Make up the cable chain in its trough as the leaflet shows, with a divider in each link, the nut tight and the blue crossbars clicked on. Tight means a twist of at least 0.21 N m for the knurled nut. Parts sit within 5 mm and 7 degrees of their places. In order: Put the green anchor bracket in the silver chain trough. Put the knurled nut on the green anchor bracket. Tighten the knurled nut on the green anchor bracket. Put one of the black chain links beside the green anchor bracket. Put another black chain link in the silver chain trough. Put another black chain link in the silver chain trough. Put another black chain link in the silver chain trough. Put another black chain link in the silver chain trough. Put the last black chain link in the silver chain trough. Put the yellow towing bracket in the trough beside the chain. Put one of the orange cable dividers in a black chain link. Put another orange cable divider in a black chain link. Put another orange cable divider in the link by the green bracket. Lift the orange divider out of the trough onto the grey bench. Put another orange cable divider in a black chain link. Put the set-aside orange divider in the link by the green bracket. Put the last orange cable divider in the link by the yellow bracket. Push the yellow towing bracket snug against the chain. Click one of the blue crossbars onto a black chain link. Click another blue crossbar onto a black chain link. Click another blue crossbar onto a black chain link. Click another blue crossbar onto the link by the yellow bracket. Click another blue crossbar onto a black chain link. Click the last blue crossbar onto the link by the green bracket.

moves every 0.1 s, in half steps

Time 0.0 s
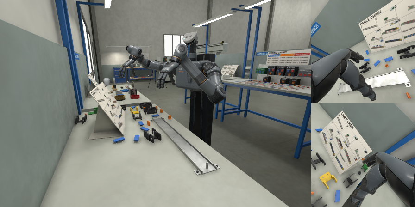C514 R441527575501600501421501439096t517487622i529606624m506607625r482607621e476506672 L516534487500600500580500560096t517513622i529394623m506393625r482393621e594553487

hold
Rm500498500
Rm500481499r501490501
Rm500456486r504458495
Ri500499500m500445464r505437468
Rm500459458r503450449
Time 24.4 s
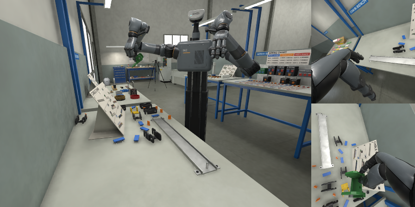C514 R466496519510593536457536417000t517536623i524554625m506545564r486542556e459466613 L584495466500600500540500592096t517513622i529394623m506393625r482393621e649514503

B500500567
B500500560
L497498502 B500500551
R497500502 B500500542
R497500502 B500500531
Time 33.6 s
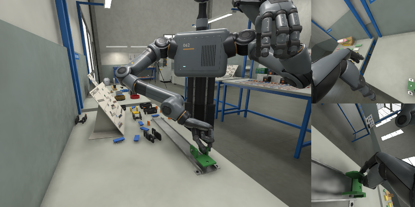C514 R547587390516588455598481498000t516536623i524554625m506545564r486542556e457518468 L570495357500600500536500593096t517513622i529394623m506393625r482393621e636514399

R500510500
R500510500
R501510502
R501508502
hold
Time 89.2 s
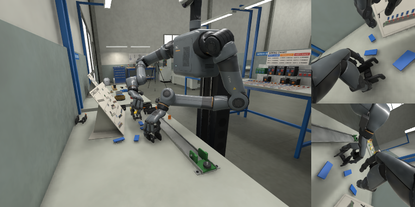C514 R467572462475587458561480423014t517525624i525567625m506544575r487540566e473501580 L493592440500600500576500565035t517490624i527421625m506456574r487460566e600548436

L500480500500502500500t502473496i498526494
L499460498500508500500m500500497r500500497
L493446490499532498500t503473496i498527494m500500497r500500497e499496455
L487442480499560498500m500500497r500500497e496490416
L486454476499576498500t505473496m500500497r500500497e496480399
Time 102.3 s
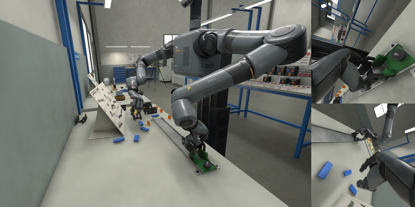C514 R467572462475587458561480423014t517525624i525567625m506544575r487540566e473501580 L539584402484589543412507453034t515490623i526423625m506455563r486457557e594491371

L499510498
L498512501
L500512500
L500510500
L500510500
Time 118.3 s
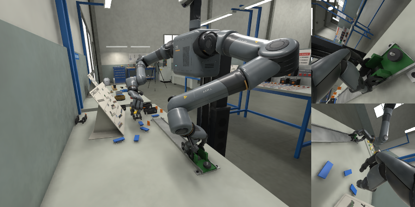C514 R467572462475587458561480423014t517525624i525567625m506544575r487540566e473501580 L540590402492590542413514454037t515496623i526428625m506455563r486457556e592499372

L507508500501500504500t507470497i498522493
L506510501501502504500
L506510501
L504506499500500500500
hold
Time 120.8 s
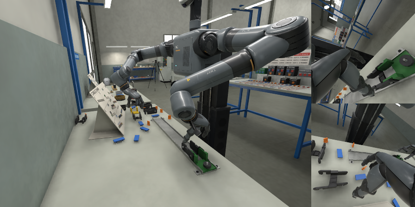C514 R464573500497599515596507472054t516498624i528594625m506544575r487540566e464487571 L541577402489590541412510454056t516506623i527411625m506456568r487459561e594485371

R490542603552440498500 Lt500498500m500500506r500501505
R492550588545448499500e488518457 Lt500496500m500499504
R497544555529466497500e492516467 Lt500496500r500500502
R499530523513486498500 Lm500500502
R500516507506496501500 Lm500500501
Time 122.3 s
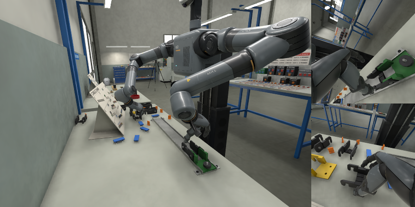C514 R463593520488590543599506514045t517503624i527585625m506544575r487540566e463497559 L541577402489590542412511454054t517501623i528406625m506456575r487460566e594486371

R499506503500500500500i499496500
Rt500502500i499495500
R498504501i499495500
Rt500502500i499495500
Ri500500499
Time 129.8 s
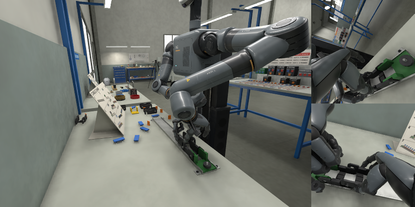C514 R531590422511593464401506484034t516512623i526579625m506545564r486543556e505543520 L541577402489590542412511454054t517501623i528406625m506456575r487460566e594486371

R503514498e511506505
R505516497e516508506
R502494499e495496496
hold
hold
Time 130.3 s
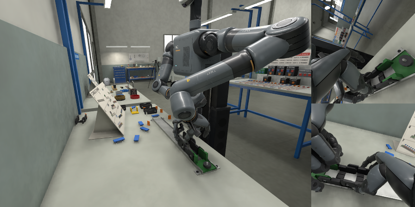C514 R531591422511593464401506484034t517512623i526579625m506545564r486543556e506543520 L541577402489590542412511454054t517501623i528406625m506456575r487460566e594486371

hold
hold
hold
R504496499501500497500
R506492501501500494500
R506492501502500492500
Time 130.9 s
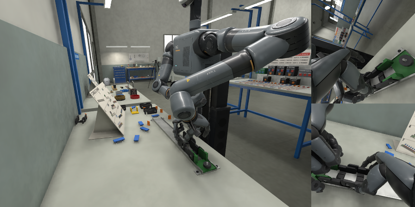C514 R531590422513593465401508485034t517512623i527579625m506545564r486543556e506543520 L541577402489590542412511454054t517501623i528406625m506456575r487460566e594486371

R506494501503500491500
R507498503502498492500
R508502502
R508506502
R508506502500500500500
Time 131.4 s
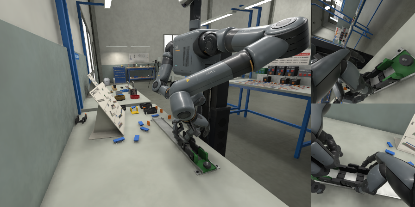C514 R531590422517592466402512485033t517513623i527581625m506545564r486543556e506544521 L541577402490590542412511454054t517501623i528406625m506456575r487460566e594486371

R507508500
R507508500499498503500
R506508501499498506500
R504510499498498504500
R503512498499498503500e509506503
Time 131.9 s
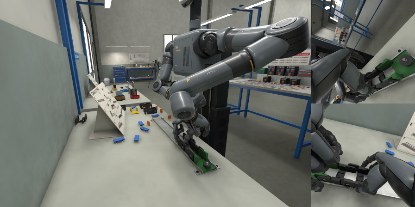C514 R531592422513593465402508485033t516513623i527580625m506545564r486543556e506544521 L541577402489590542412511454054t517501623i528406625m506456575r487460566e594486371

R502512499499500503500e513508505
R502510499498500504500e514508507
Re512506507
hold
R502502499
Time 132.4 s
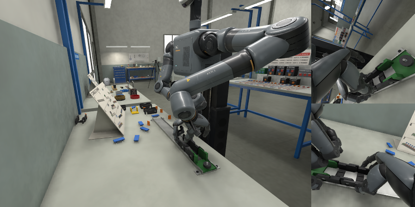C514 R531594422511593464401506484034t516513623i527580625m506545564r486543556e509546522 L541577402489590542412511454054t517501623i528406625m506456575r487460566e594486371

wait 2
Rt502514499i498484498
R502500499t500501500i500498500
R502498499t500499500i500501500
R502494499t500499500i500501500
R503478501t500498500i500501500
R499462503t500498500i500502500
R490450517496494501500t501492500i501507500m500499504r500499503
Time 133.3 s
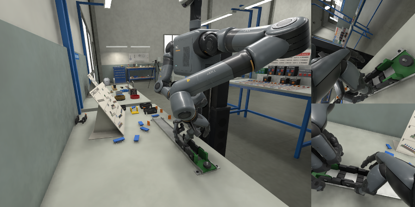C514 R532591422511593464401506484038t516510624i527583625m506545564r486543556e509545522 L541577402489590542412511454054t517501623i528406625m506456575r487460566e594486371

R475448534491486501500t501488500i501512500m500500506r500499505
R452464561489470502500i501508500m500500506r500499505e414480587
R435482585489456502500t500495500m500500506r500499505e387456622
R429496599492450506500r500499505e390432637
R431504602497448509500m500499504r500499504e410414634
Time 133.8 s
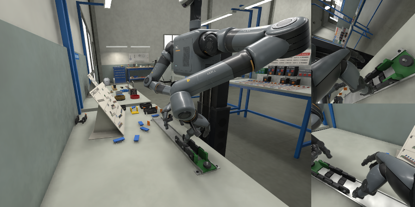C514 R519581440522590461411502454054t517498624i528594625m506545573r487541564e487537548 L541577402489590542412511454054t517501623i528406625m506456575r487460566e594486371

R439508602502450513500e430402625
R443508601505452514500e451394613
R445508605506454515500e468390606
R449508610506456515500e487392598
R453508612507460514500e504396591
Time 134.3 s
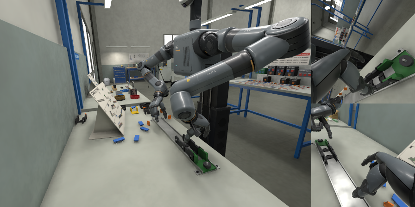C514 R503582469524594475440494420054t517498624i528594625m506544575r487541566e475508579 L541577402489590542412511454054t517501623i528406625m506456575r487460566e594486371

R457504614508462516500e519400581
R461502613508464516500
R463502617508466516500
R466502617508466516500
R469500618507468514500
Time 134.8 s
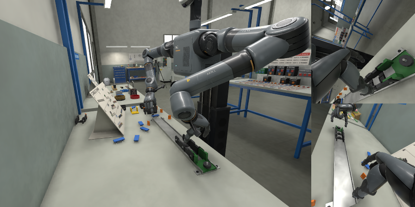C514 R492582501516598488471493405054t517498624i528594625m506544575r487541566e486484600 L541577402489590542412511454054t517501623i528406625m506456575r487460566e594486371

R470498620509472513500
R471500621509474513500
R474500622509476513500
R478500621509478513500
R481504612508480512500
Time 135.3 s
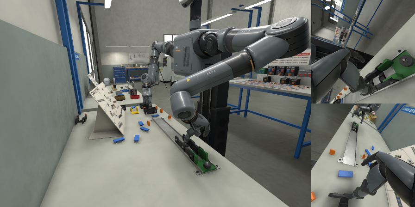C514 R485580534505600498496498400054t517498624i528594625m506544575r487541566e506467610 L541577402489590542412511454054t517501623i528406625m506456575r487460566e594486371

R485512595507482510500
R491514562506490505500
R497514528504496502500
hold
R501504502
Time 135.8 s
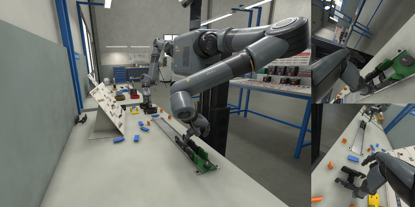C514 R483583549500600502505502400054t517498624i528594625m506544575r487541566e508463610 L541577402489590542412511454054t517501623i528406625m506456575r487460566e594486371

R500500500
hold
R500504500t500502500i500497500
R500520500t500504500i499495500
R500536500t500504500i499495500
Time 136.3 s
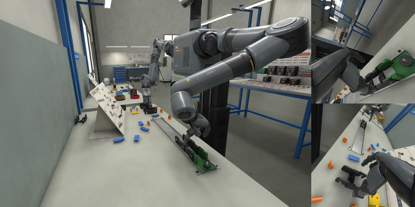C514 R483585549500600502504502400051t517500624i528591625m506544575r487541566e508465611 L541577402489590542412511454054t517501623i528406625m506456575r487460566e594486371

R500540500500502500500t500504500i499495500
R500536500t500504500i499495500
R500526500t500504500i500495500
R500514500t500504500i500495500
Rt500503500i500495500
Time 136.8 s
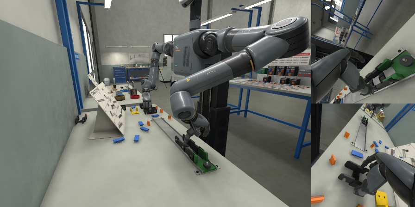C514 R483593549500600502504502400041t517506624i527583625m506544575r487541566e505472611 L541577402489590542412511454054t517501623i528406625m506456575r487460566e594486371

Rt500503500i500495500
Ri500495500
Rt500499500i500499500
Rt500508500i499491499m500500499r500500499
Rt501519499i499482497m500500497r500500497
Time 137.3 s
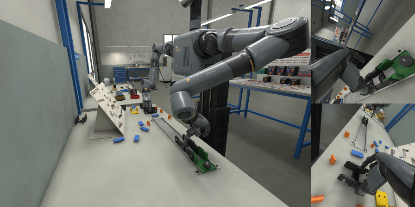C514 R483593549500600502504502400036t516508624i526578625m506544574r487541566e505472611 L541577402489590542412511454054t517501623i528406625m506456575r487460566e594486371

R500496500t502527497i498475494
R501480497m500500497r500500497
R503462493499496498500t504528495i498474493m500500497r500500497
R514444471496482498500m500500497
R527434443494466499500t505527496m500500497r500500497
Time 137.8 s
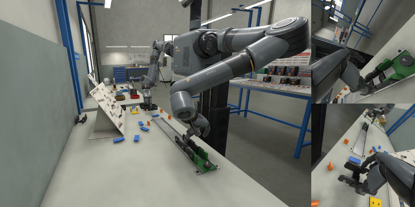C514 R484585546501600501510501400034t515510623i526577625m506544570r487541561e506467611 L541577402489590542412511454054t517501623i528406625m506456575r487460566e594486371

R538444416493452497500m500500497
R546462396495442496500m500500497r500501497
R547478388498436497500
R547488384499436498500m500500497r500501498
R546494379500438500500
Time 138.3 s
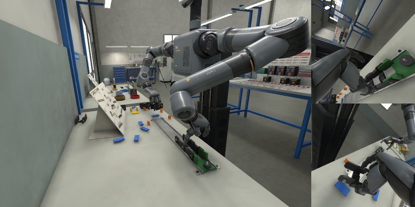C514 R496576517504600497559495420034t515510624i526577625m506544565r487542557e492480605 L541577402489590542412511454054t517501623i528406625m506456575r487460566e594486371

R548496378501440504500
R550498377502442506500
R550500377502446506500
R551500376501448509500e427556332
R551500376501450509500e448540323
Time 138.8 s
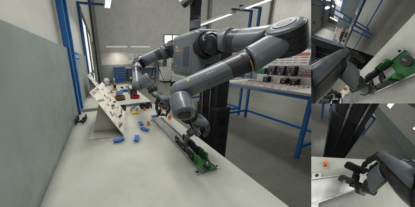C514 R510576480499600500595501467034t515510624i526577625m506544564r487542557e467502568 L541577402489590542412511454054t517501623i528406625m506456575r487460566e594486371

R554502376500454510500
R555502378499456513500
R556502380499460513500t506527496m500501499r500501499
R555502381498464511500
R552504388498468511500
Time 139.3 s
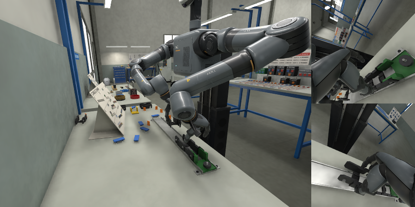C514 R522578449489599498599511503035t516510624i526577625m506545563r486543556e468507520 L541577402489590542412511454054t517501623i528406625m506456575r487460566e594486371

R548508400498474511500
R531510435497484507500
R513508472497494502500
R501504494
R498502501
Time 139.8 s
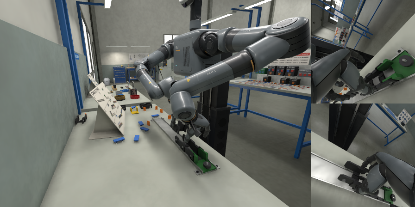C514 R529580434484599496597517516035t517510624i526577625m506545563r486543556e478508502 L541577402489590542412511454054t517501623i528406625m506456575r487460566e594486371

hold
hold
hold
hold
R500500500
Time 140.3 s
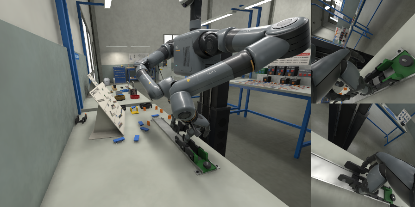C514 R529580434484599495597517516035t517510624i526577625m506545563r486543556e478508503 L541577402489590542412511454054t517501623i528406625m506456575r487460566e594486371

R500506500501500502500
R500510500
R501510497
R498510497
R493506497
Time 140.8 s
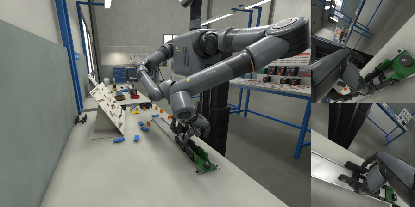C514 R528583433483599496597517516035t517510624i526577625m506545563r486543556e479508502 L541577402489590542412511454054t517501623i528406625m506456575r487460566e594486371

R492502498
R491500497501500494500
R489502498505500487500
R489506498508500480500
R489508495508500480500
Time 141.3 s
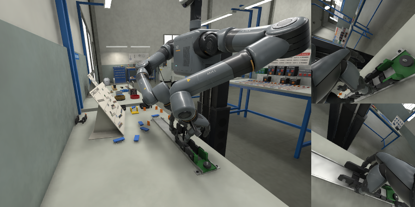C514 R526584433495600500598505517035t516510624i526577625m506545563r486543556e480511502 L541577402489590542412511454054t517501623i528406625m506456575r487460566e594486371

R493510497505500487500
R500510500501500494500
R503510501
R504510502
R504510502
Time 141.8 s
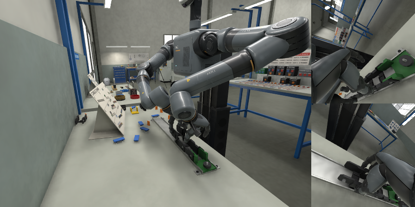C514 R527587433499600502599501517035t517510624i526577625m506545563r486543556e482514502 L541577402489590542412511454054t517501623i528406625m506456575r487460566e594486371

R504510502
R503510501
R503510501
R503510501
R502510499
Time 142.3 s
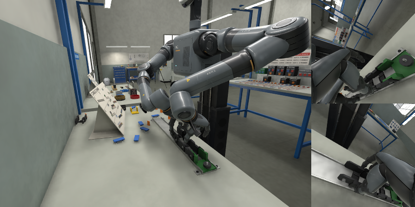C514 R527590433499600501599501517035t517510624i526577625m506545563r486543556e483515502 L541577402489590542412511454054t517501623i528406625m506456575r487460566e594486371

R500510500
R500510500
R500512500
R500512500
R499508498
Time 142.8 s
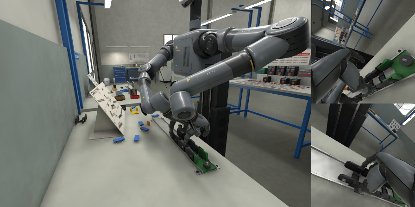C514 R527593433499600501599501517035t517510624i526577625m506545563r486543556e484517502 L541577402489590542412511454054t517501623i528406625m506456575r487460566e594486371

R499504498
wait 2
R500500500t502518498i498482496
R500498500t501504500i500496500
Rt500499500i500501500
R501494502t500499500i500501500
R501478502t500499500i500502500
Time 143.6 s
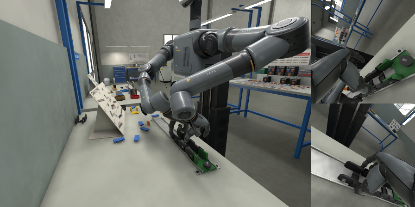C514 R527592433499600501599501517039t517507624i526579625m506545563r486543556e484517502 L541577402489590542412511454054t517501623i528406625m506456575r487460566e594486371

R499462506500502500500t500498500i500502500
R487454523500506500500t501494500i501508500m500499503r500499503
R469454547499512498500t500490500i501513500m500500506r500499505
R448464576496518498500t500492500i501512500m500501507r500499505
R433478601493524497500t500497500m500500506r500499505
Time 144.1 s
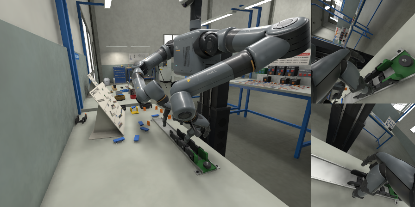C514 R519580445500600499600501506055t517498624i528593625m506545569r487542561e472512516 L541577402489590542412511454054t517501623i528406625m506456575r487460566e594486371

R425488611493528497500i500502500m500499505r500499505
R425494614493530497500t500501500m500499504r500499505
R427496613492530498500
R429498609492530498500m500500502
R426500608494530499500m500500501
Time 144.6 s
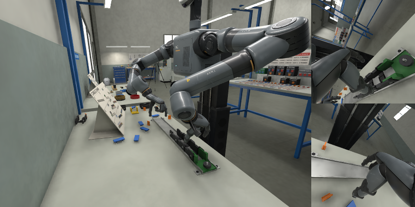C514 R499578476500600491597498476054t517499624i528594625m506544575r487540567e466506560 L541577402489590542412511454054t517501623i528406625m506456575r487460566e594486371

R426502608494532499500
R426502608493532500500
R423502608492532503500
R424502605492534503500
R424502605492534503500
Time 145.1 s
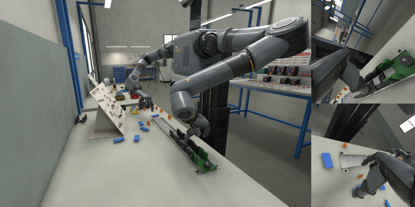C514 R478578506494599484585497447054t517499624i528594625m506544575r487540567e481494593 L541577402489590542412511454054t517501623i528406625m506456575r487460566e594486371

R424502605492536503500
R423502603492536503500
R420502600492536506500
R418502599493538507500
R418502599493540507500
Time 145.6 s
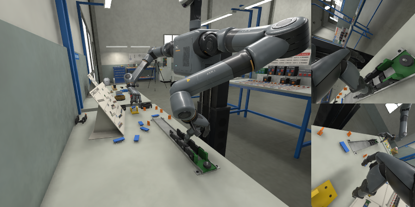C514 R455578535482597481561496421054t517499624i528594625m506544575r487540567e496482607 L541577402489590542412511454054t517501623i528406625m506456575r487460566e594486371

R418500597493540507500
R416500593494540509500
R412502591495540511500
R411502589495542511500
R410504585495542511500
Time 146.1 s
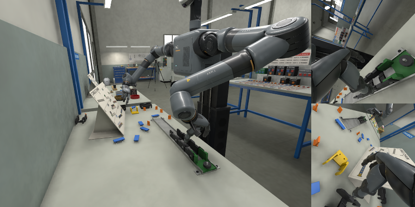C514 R431578561467594486527495404054t517499624i528594625m506544575r487540567e501480610 L541577402489590542412511454054t517501623i528406625m506456575r487460566e594486371

R414510576498542511500
R422516563498538511500
R451518538500524507500
R480518513
R494510499501502502500
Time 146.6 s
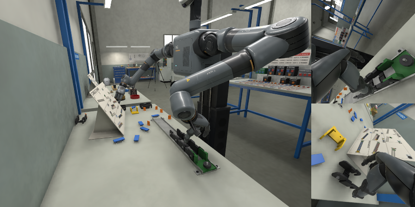C514 R417582574459591494505495400054t517499624i528594625m506544575r487540567e501486609 L541577402489590542412511454054t517501623i528406625m506456575r487460566e594486371

R501504497
hold
hold
R499520496498500501500t500502500i500498500
R499540491t500505500i500496500
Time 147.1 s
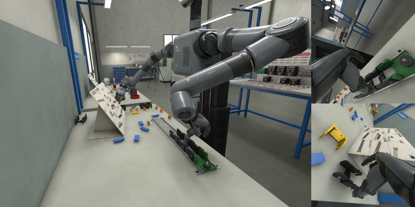C514 R417585573459591493505495400052t517500624i528593625m506544575r487540567e501488609 L541577402489590542412511454054t517501623i528406625m506456575r487460566e594486371

R499546491i500496500
R499538496t500504500i500496500
R502526499t500504500i500496500
R500512500t500504500i500496500
R500504500t500504500i500496500
